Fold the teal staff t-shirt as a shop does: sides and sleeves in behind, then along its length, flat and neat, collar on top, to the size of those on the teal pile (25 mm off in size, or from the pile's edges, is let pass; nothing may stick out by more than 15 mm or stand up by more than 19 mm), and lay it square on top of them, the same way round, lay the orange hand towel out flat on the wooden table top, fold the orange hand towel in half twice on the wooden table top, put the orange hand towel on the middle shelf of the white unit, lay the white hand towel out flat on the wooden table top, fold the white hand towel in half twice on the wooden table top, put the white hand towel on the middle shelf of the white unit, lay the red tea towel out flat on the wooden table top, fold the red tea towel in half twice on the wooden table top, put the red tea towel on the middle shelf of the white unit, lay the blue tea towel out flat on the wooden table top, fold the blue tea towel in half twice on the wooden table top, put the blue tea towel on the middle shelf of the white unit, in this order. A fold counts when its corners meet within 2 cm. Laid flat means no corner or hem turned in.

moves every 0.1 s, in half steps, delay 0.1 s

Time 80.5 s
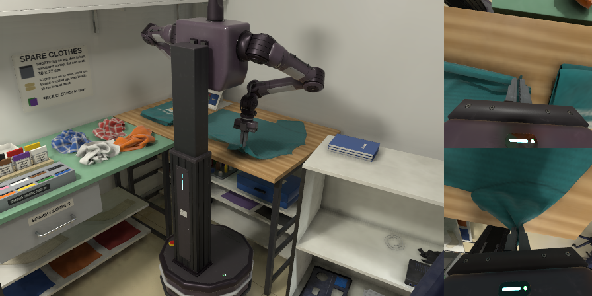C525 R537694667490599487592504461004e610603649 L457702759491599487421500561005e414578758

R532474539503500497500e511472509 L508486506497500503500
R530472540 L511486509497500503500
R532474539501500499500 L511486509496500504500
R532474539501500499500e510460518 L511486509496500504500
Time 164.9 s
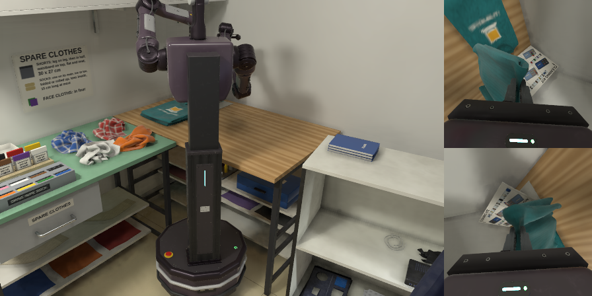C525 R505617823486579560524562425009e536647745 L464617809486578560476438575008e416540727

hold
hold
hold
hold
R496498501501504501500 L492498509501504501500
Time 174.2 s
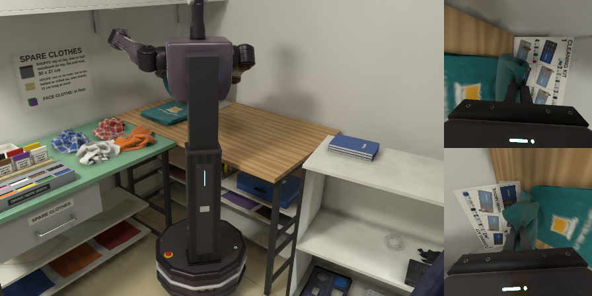C525 R456659817528567568455572447008e524630758 L424659844528567569545428553007e377581732

R503498497
hold
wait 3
R506498498500502500500 L506498500 B500500501
R510498499 L513498502500502500500 B500500503
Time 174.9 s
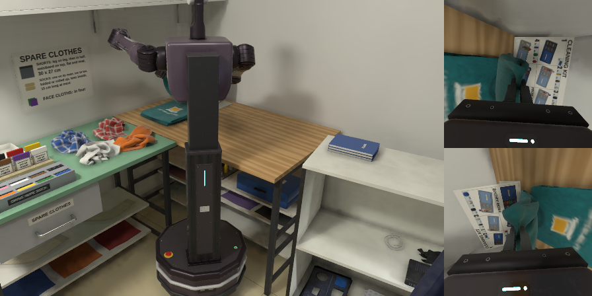C525 R456659817528567568455572447008e524630758 L424659844528567569544428553007e377581732

R517498501500502500500 L520498504 B499501506
R524498503500504500500 L525498507501504501500 B499502509
R530496503500506500500 L532496509500506503500 B499502512
R534496505500506500500 L540496512500506500500 B499501514
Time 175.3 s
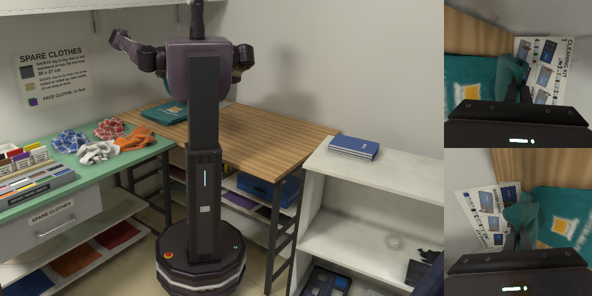C525 R456659817528568568455572447008e524629759 L424659844528567568545428553007e378581731

R542498508500506500500 L547498514500506500500 B498502516
R548498509501508501500 L553498517500508500500 B498502518
R549498507501508501500 L556496517501508501500e545504530 B498503520
R550498509500508500500 L557498519501508501500 B497503521
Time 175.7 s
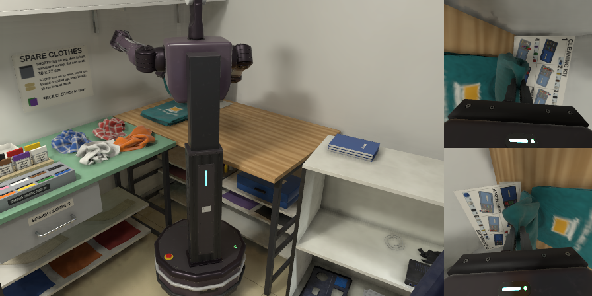C525 R457659817528567568455572447008e525629762 L424659844528568568545428553007e381582730

R552498510500510500500 L561496521501508501500 B497503522
R552496510500510500500 L561498518500508500500 B497502522
R553496509500510500500 L561498521500508500500 B498503522
R555498510500510500500 L561500521501510501500 B498503522
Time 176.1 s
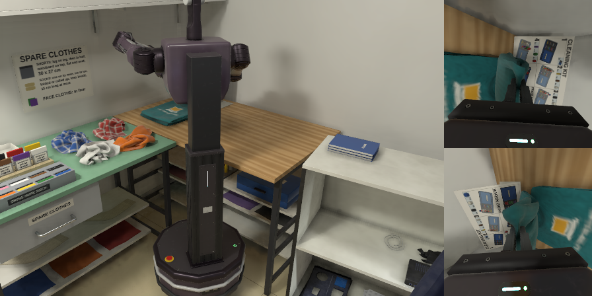C525 R457659817528568568455572447008e525628764 L424659844528568568545428553007e385584727

R552498510500508500500 L560496519501510501500 B498503522
R548498509500508500500 L554498516500508500500 B497502521
R544498507500508500500 L551496516500506500500 B498502519
R541498507500508500500 L547496514501506501500 B498502517
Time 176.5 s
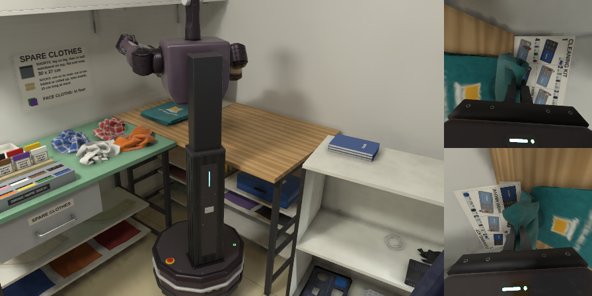C525 R457659817528568568455572447008e525627767 L424659844528568568545428553007e389587725

R535498506500506500500 L540498512501506501500 B498502515
R528498505500506500500 L532500509500504500500 B498502512
R523498501 L527498506501504499500 B499502510
R517498501 L518498503 B500501508
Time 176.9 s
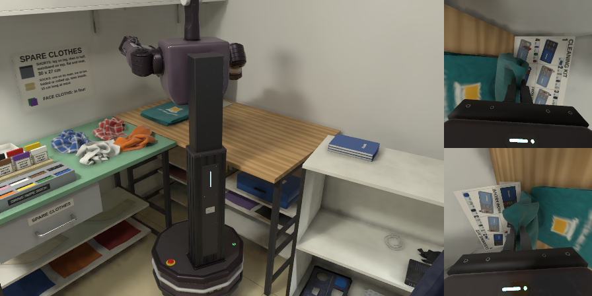C525 R457659817528568568455572447008e525627767 L424659844528567568545428553007e392589723

R510498499500502500500 L508498501
B500500501
L503498497
hold
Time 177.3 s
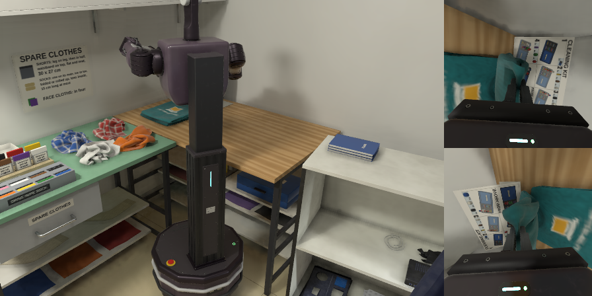C525 R457659817528568568455572447008e525627768 L424659844528567569544428553007e393589723

L499496496
hold
hold
hold
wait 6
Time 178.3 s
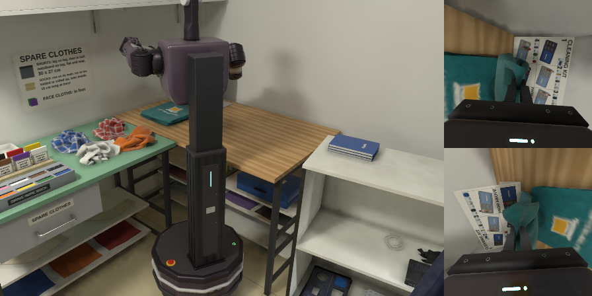C525 R457659817528568568455572447008e525627768 L424659844528567569544428553007e393589723

R494498490 L495498488
R487498482 L488498481
R480500475 L479498473
R475500469500500503500 L474502467
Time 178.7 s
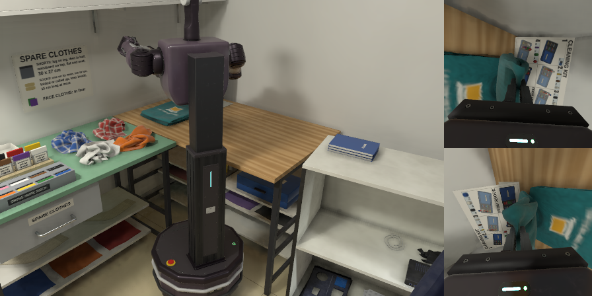C525 R454660814528568568455572447008e523626768 L422659841528567569544428553007e388588721

R472502466 L472504466
R474506467e478512493 L474508467499502501500
R475508469499500501500e479520489 L475510469
R478510469e484522488 L478510469
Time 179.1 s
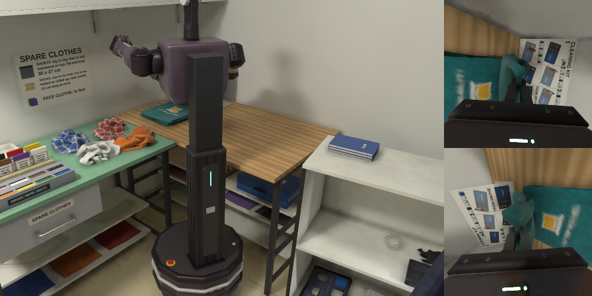C525 R448661807527569567454571446008e519628767 L415661834528568568545428553007e381587717

R478512469e484520488 L478512469
R478516469500500503500e481518488 L476518470
R476524470 L478528472
R478532472 L480534472
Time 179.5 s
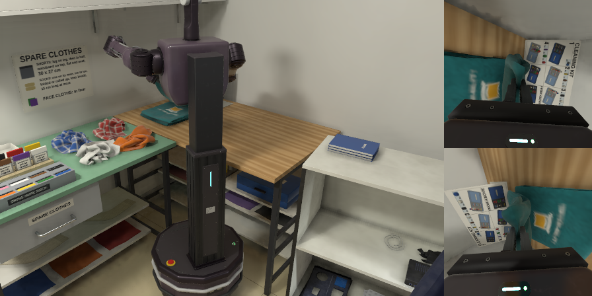C525 R443665801527569567453570446008e515631765 L411665829528568568545428553007e375587713

R480540472499498501500 L479540473
R482544473 L479544473
R482548473500498503500 L480546475
R482548473 L482548473499500501500
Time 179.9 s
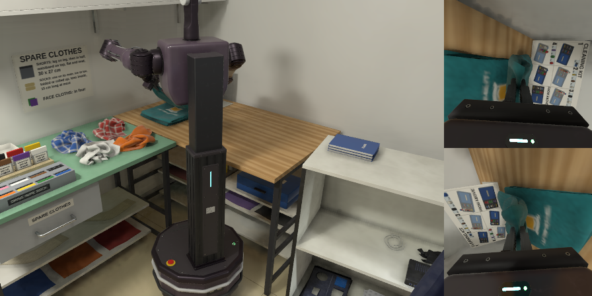C525 R439675796525570567454569445008e511634763 L406675823528568568545428553007e371592710

R482544473500500503500 L482546473
R482540473 L482542473e495522494
R482538473 L480538475e496518496
R480536472499498501500 L480536475e492528491
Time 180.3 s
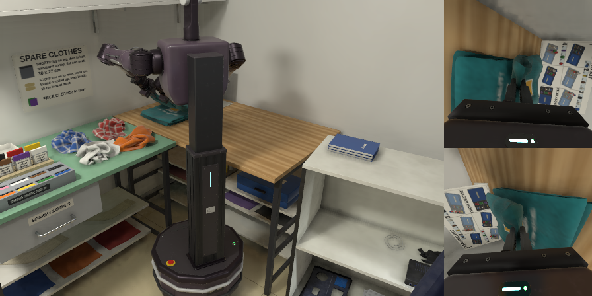C525 R433686790525570567453569445008e505637759 L401686817528569567545429554007e369596708

R482536473 L480536475e488536484
R482536473500500503500 L480536475
R482536473500500503500 L482536476
R483534475 L482534476
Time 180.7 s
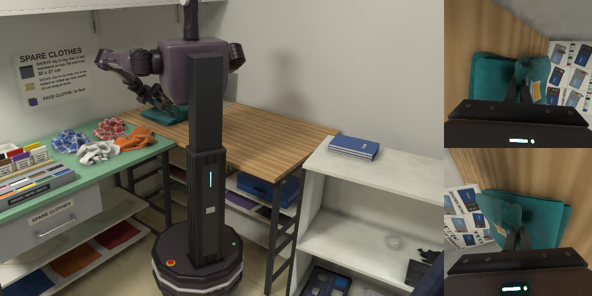C525 R429695785524571566453568444008e499641754 L397695812528568567545429554007e366602704

R483534475e469520466 L483534475
R483532475498498504500e468520464 L483532475500500503500
R487526479 L487528479
R492518485 L491518487
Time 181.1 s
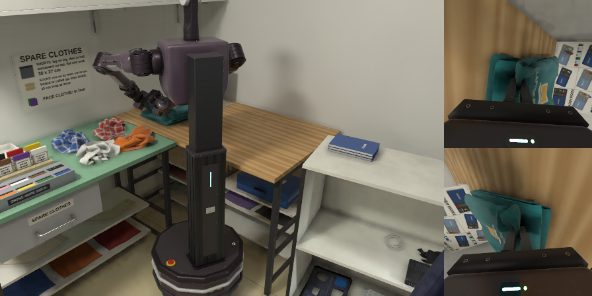C525 R425701780522571566452567444009e494644747 L393701808527569567546429554008e364605702

R498508491 L496508493
L502504496
hold
hold
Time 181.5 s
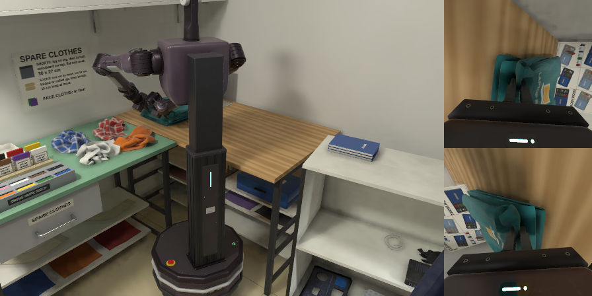C525 R425702780522571567452568444009e493645746 L393702807527568568546429553008e364606701

hold
R500502494 L499502496
R499502493e490504485 L496504493
R495504488 L494504490
R494504487 L492506488
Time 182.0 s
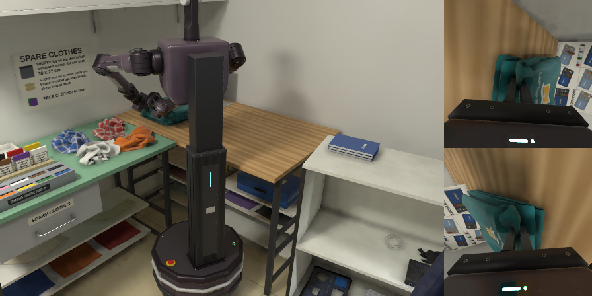C525 R424702779523571567452568444009e491644745 L392702806527568568546429553008e364606701

R492504485 L494506490e496514490
R496506490 L495506491
hold
R499504493
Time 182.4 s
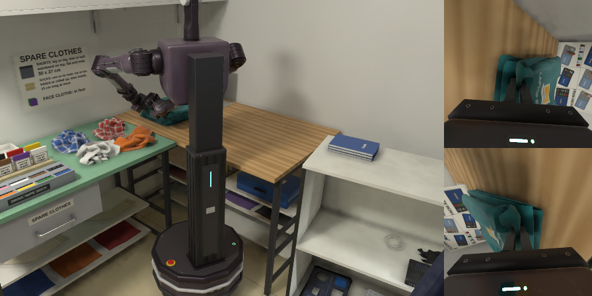C525 R423703779523571567452568444009e490645744 L391702806528568568546429553008e363608699

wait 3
R499502493497500503517 L499502496497500500518
R499500493 L499500496
R496500490 L496500493
R494500487 L494500487
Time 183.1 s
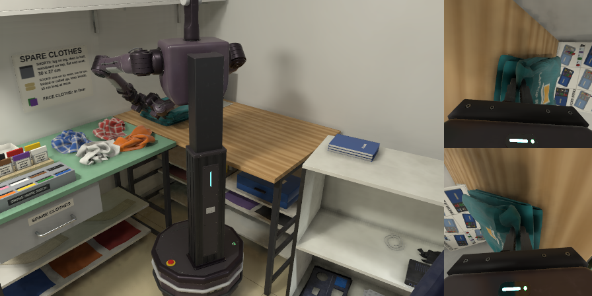C525 R423702778523571567452568444016e489644744 L391701806528568568545428553023e362607698

R490502482 L487508477
R486504478 L484506476
R482502473494500505500 L482504473
R480500472490498509500 L479502470
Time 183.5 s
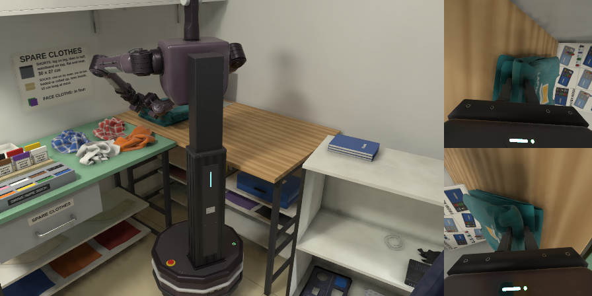C525 R421702775522571567452567444024e487644742 L388701802528568568545428553025e360606695

R478496469486496515500 L479498468
R479492470485498516500 L479494468497500503500
R488484481485498516500 L489488478493500507500
R499478490486498515500 L496480490488500511500
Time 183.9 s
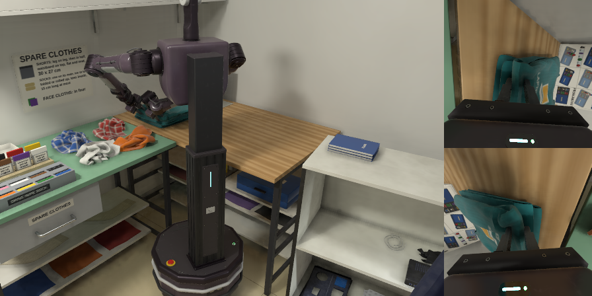C525 R415701769514579559447556437026e489647741 L383701796527570567546430555026e356603691

R509472498487500512500 L506470498484500515500
R511464501487502509500 L510464496479500519500
R515454502487502506500 L512454495478500520500
R520450504487502506500 L510450494476500518500
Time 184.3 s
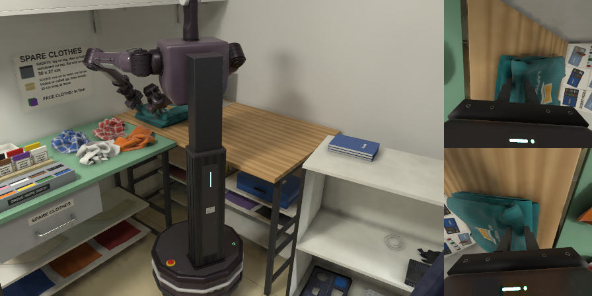C525 R416694769507586551442545432026e494646745 L384694795518580557553444563026e358594695

R519456507490502506500 L509456495481500514500
R517468507493500504500e521500511 L510466496488500511500e521466527
R511482503e514506501 L506480498493500507500e516480518
Re503504497
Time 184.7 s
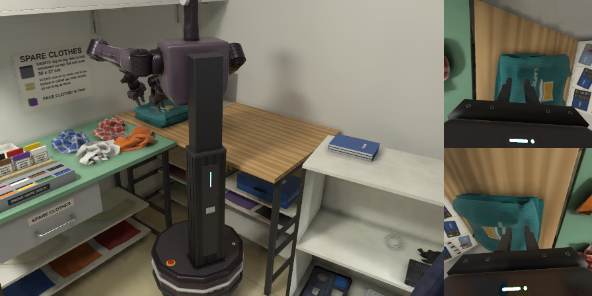C525 R420686770504590544440538429026e499645749 L385686795509588546558458569026e361586699

hold
hold
hold
L504498499
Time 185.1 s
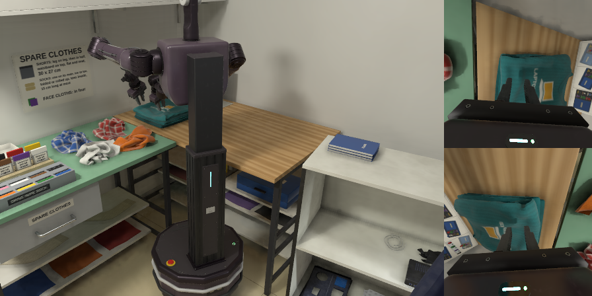C525 R420686770504589544440538429026e499645749 L385686795509588546558458569026e361586699

R504498499 L507498499
R506500500 L507500499
hold
hold
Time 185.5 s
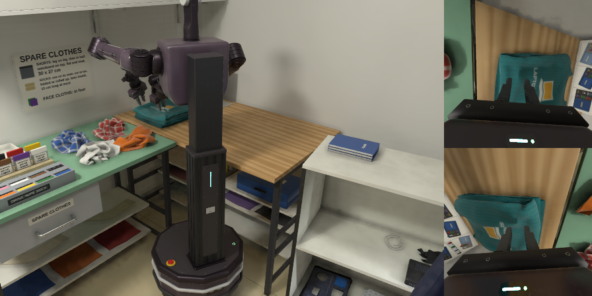C525 R420686771504589545440538429026e499645750 L386686795509588546559458569026e362586700

hold
R492502491498500507496 L495502491497500503496
R480506483498498513489 L488506484494500505489
R469512474496498520500 L482512476493500507500
R462518469494496524488 L476518470490500509485
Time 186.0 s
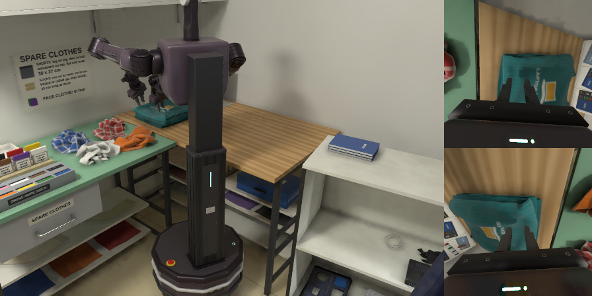C525 R416688768496590542438531428015e498649744 L383688792507590543560462571015e361586699

R462522469496496525500 L475522469488500511500
R470520476496496525500 L480520475488500511500e504518507
R485512486498498515500 L491512484493500507500
R499504496e507512478
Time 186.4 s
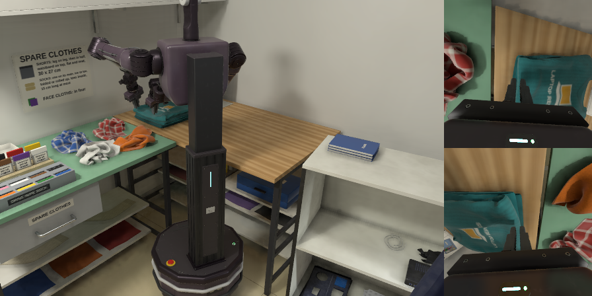C525 R409692763481590539436518425007e498658728 L379692787501593536562471573008e361588700

R501500499501500501493e512506495 L503500500499500501492
R495510494498498510500e512520457 L499512496496500504500
R489522488496496520500e515534414 L494524490491500508500
R494532487496498517500e516528416 L494532487493500507500
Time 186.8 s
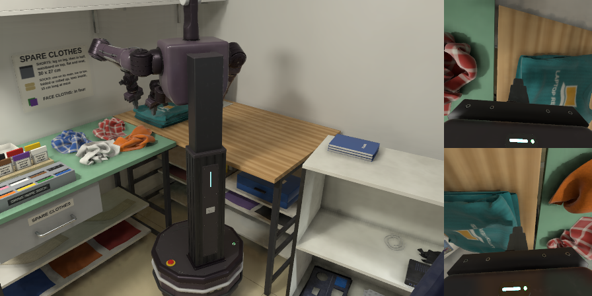C525 R407695762474589537436512424000e501662719 L377695786498595532563476574000e363589702

R498538491498500510500e515516444 L498536491497500505500
R498546494e511510464 L499546496
R499552496e509506474 L500554497e508548509
R500550497e504504478 L500550497e507550505
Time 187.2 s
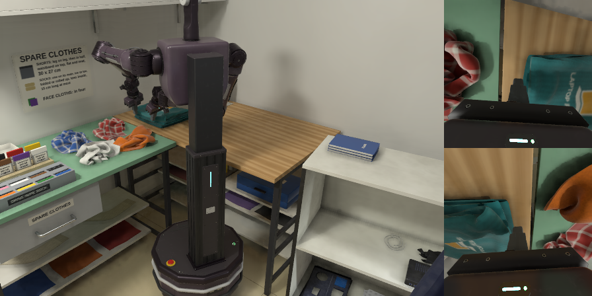C525 R406704761470588536435509424000e504665711 L377704785496595530563479574000e365595704

R500544497e504504483 L499542496500500500500
R502528496e503502492 L503526497
R504512499 L506512500
R507502505 L510504505
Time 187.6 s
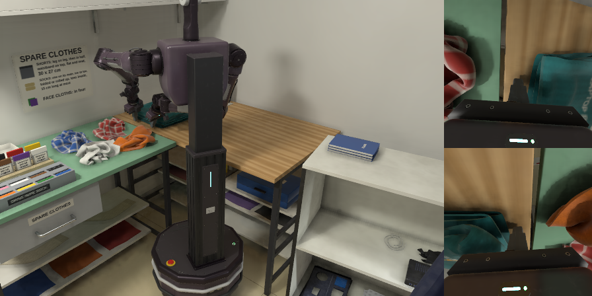C525 R406712760470588536435509424000e505665709 L376712785496595530563479575000e366601705

R511500509 L512500511
R516498515 L516498515
R519498518 L520498520
R521498524501500501500e500502484 L523498523
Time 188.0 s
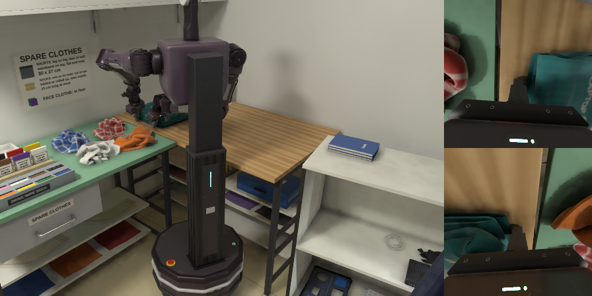C525 R408712763470588536435509424000e506665708 L379713787496595530563479574000e369602707

R524498527e498500483 L525498526
R524498524e499500487 L525496526
R523498523 L525496526
R520498520 L523498523
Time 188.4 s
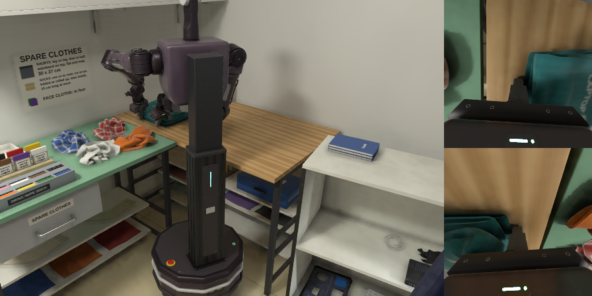C525 R413712769469588536435509424000e507666705 L384713794496595530563479575000e375603712

R517498517 L522496518
R512498511 L515496511
R507498505 L508496506
R500494497 L500494497
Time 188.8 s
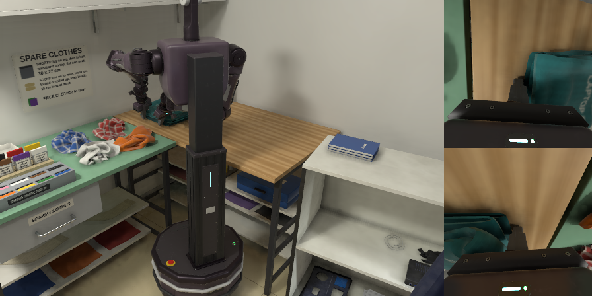C525 R416712772469588537435509424000e508666705 L387712797496595530563479574000e378604714

R495492488 L495492488
R491490487 L490490485
R492492488 L491492487
R496494493 L495496491
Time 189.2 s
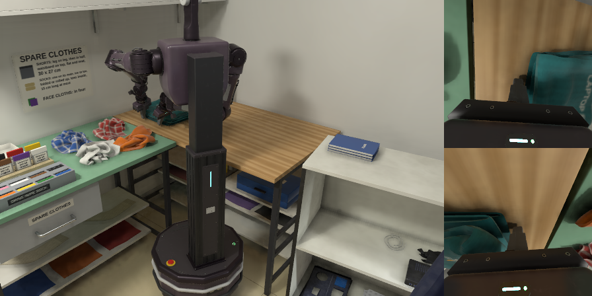C525 R414711769469588537435509424000e507666706 L385711795496595530563479574000e375603712

hold
R501498499
hold
hold
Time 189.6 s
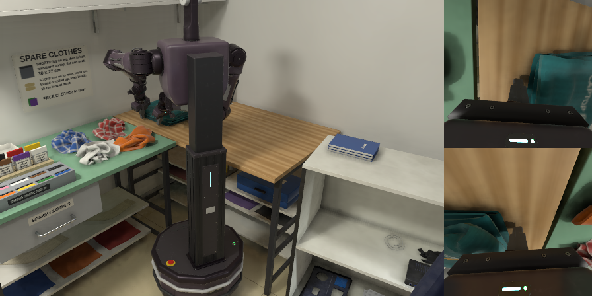C525 R414711769469588537435509424000e507666706 L385711794496595530563479574000e375603712

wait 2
R500498497 L500496497
hold
R501498499
L501498499
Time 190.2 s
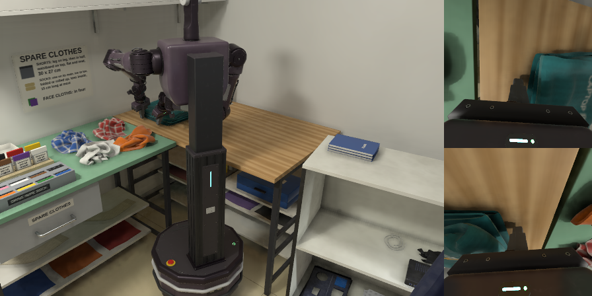C525 R413711769469588537435509424000e507666706 L385711794496595530563479574000e374603712

hold
R501494499 L501494499
R501482499 L503482497
R503470500e491498502 L503468497
R506458500e490496506 L504456499
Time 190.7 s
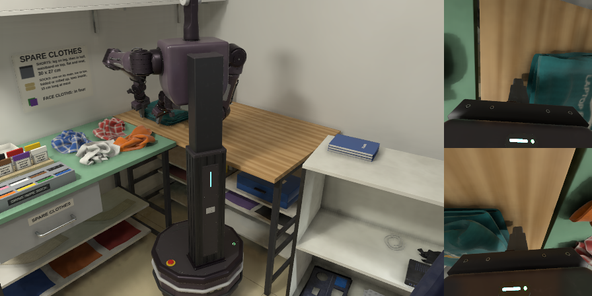C525 R414706769469588537435509424000e506666706 L385706794496595530563479574000e373600711

R506450500e491496516 L506450500
R507450505e489496521 L506450500
R507456507499498499500e490496522 L507454502
R508458509499496499500 L507458502499496499500
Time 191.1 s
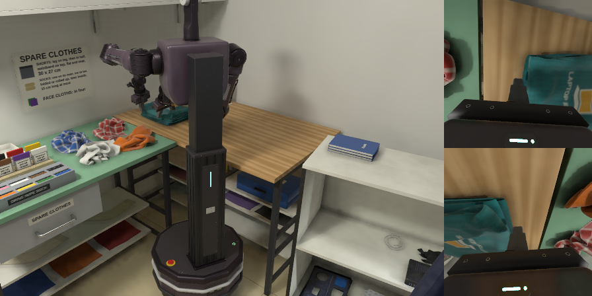C525 R414697770469588536436509424000e505665710 L385697795496595530563479574000e371594710

R514462509500494497500 L510462505500492497500
R519462515499492496500 L514464506502490496500
R526464520498490494500 L516464509502488496500
R533464525498488494500 L518466514503488495500
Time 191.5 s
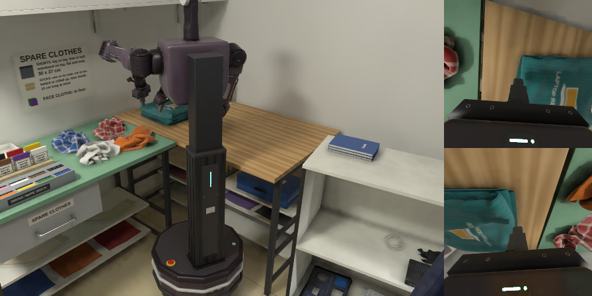C525 R418689773470589533441510420000e507664717 L388689796497595531557477579000e371591710

R539466529498488494500 L522468518503488495500
R546468534498488494500 L524468521500488494500
R553468539498488494500 L528468523500488494500
R558470545498488494500 L531470526502488496500
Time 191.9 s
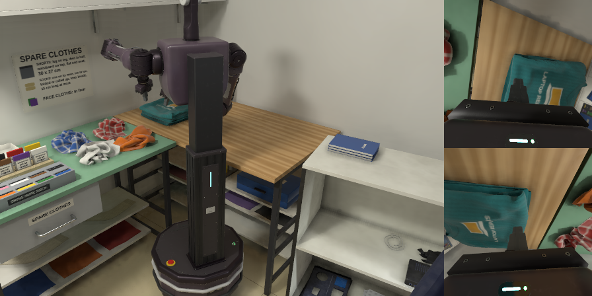C525 R427682781471591529449511415000e510664721 L393682801498595532548473583000e374590712

R562472549498488494500 L534474529502488496500
R569474554499490496500 L536476532503488495500
R575476557499490496500 L538478533503488495500
R577478557499488493500e494498508 L539480535502488496500
